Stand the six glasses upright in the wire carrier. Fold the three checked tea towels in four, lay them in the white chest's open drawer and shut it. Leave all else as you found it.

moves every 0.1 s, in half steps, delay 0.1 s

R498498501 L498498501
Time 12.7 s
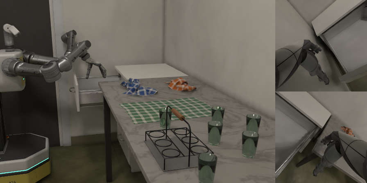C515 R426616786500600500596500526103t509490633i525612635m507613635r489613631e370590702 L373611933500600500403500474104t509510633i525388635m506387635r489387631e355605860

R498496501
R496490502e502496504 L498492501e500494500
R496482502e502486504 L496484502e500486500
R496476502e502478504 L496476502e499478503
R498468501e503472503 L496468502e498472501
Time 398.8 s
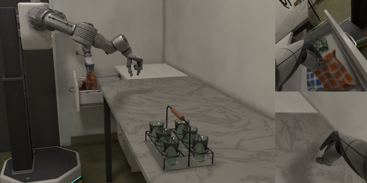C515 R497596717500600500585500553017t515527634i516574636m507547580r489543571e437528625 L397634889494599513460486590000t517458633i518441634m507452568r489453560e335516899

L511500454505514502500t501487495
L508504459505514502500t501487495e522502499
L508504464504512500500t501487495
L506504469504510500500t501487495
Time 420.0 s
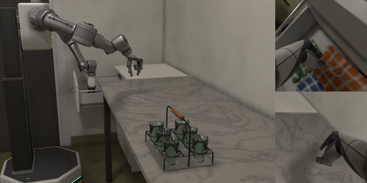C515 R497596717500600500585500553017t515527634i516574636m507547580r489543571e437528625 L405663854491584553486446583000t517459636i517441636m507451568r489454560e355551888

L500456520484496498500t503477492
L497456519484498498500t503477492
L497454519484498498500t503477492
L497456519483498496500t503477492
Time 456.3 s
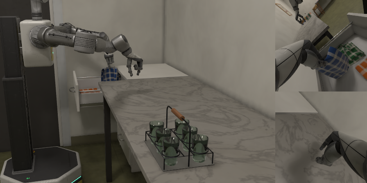C515 R497596717500600500585500553017t515527634i516574636m507547580r489543571e437538622 L445613871515599500475504597000t517458635i519442636m507451568r489454560e350540898

Lt503478492
Lt503478492
Lt503478492
Lt503478492
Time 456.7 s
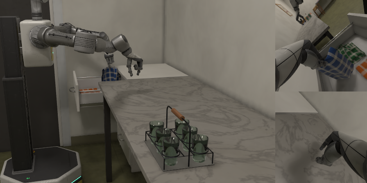C515 R497596717500600500585500553017t515527634i516574636m507547580r489543571e437538622 L445613871515599499475505597000t517458635i519442636m507451568r489454560e350540898

Lt503478492
Lt503478492
Lt503478492
Lt503478492
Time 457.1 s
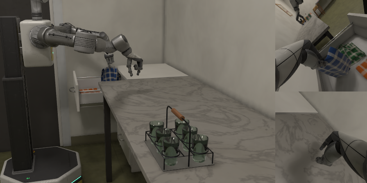C515 R497596717500600500585500553017t515527634i516574636m507547580r489543571e437538622 L445613871515599499475505597000t517458635i519442636m507451568r489454560e350540898

Lt503478492
Lt503478492
Lt503478492
Lt503478492
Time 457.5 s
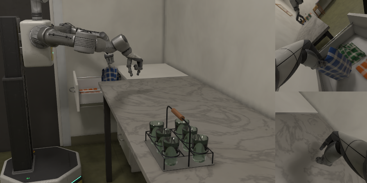C515 R497596717500600500585500553017t515527634i516574636m507547580r489543571e437538622 L445613871515599499475505597000t517458635i519442636m507451568r489454560e350540898

Lt503478492
Lt503478492
Lt503478492
Lt503478492
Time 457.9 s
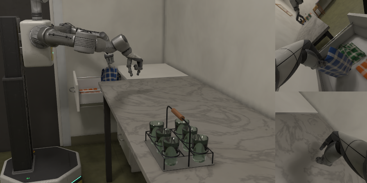C515 R497596717500600500585500553017t515527634i516574636m507547580r489543571e437538622 L445613871515599499475505597000t517458635i519442636m507451568r489454560e350540898

Lt503478492
Lt503478492
Lt503478492
Lt503478492
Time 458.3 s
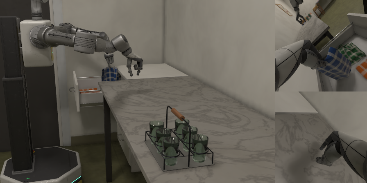C515 R497596717500600500585500553017t515527634i516574636m507547580r489543571e437538622 L445613871515599499475505597000t517458635i519442636m507451568r489454560e350540898

Lt503478492
Lt503478492
Lt503478492
Lt503478492
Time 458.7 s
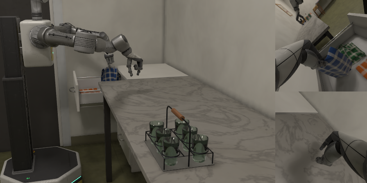C515 R497596717500600500585500553017t515527634i516574636m507547580r489543571e437538622 L445613871515599499475505597000t517458635i519442636m507451568r489454560e350540898

Lt503478492
Lt503478492
Lt503478492
Lt503478492
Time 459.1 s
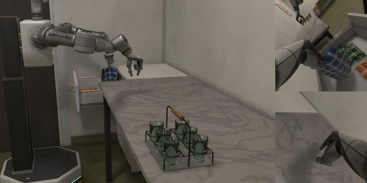C515 R497596717500600500585500553017t515527634i516574636m507547580r489543571e437538622 L445613871515599499475505597000t517458635i519442636m507451568r489454560e350540898

Lt503478492
Lt503478492
Lt503478492
Lt503478492
